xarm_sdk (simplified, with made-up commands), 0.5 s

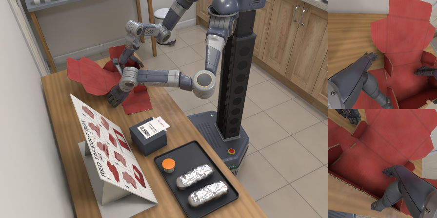R 473 -41 36, -32 -1 -95, 95 2 -32, 96, tips 16 -9 123, 21 105 125, 4 106 125, -12 106 122, -28 105 102. L 543 152 63, -34 -71 -62, -86 -3 50, 96, tips 16 36 106, 21 -129 107, 4 -130 108, -12 -130 104, -31 -125 83. Base. Camera 558 1266 916, -13 -73 -67, -97 24 -6
right.set_servo_cartesian([472.7, -40.8, 35.9, -161.1, 0.0, 91.3])
right.set_gripper_position(850)
right.move_thumb(15.6, -8.7, 122.8)
right.move_index(21.2, 104.6, 124.6)
right.move_middle(4.3, 106.3, 124.9)
right.move_ring(-12.5, 106.4, 121.9)
right.move_little(-28.1, 104.5, 102.1)
left.set_servo_cartesian([542.9, 152.2, 62.6, 140.8, -37.0, -62.1])
left.set_gripper_position(850)
left.move_thumb(15.6, 36.2, 105.9)
left.move_index(21.2, -129.5, 106.7)
left.move_middle(4.3, -130.1, 108.3)
left.move_ring(-12.5, -130.5, 104.5)
left.move_little(-30.7, -125.1, 83.3)
base.move(0.0, 0.0, 0.0)

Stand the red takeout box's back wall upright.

right.set_servo_cartesian([469.7, -41.5, 27.6, -159.0, -0.1, 91.4])
right.move_thumb(15.2, -8.1, 123.2)
right.move_index(21.2, 106.2, 124.4)
right.move_middle(4.0, 113.1, 124.5)
right.move_ring(-12.4, 106.5, 121.8)
right.move_little(-27.9, 103.9, 102.6)
left.set_servo_cartesian([541.2, 108.5, 60.1, 141.1, -38.6, -61.3])
left.move_thumb(15.5, 36.2, 105.9)
left.move_index(21.3, -129.5, 106.7)
left.move_middle(3.8, -130.2, 108.6)
left.move_ring(-12.6, -130.6, 104.4)
left.move_little(-30.4, -124.6, 83.6)
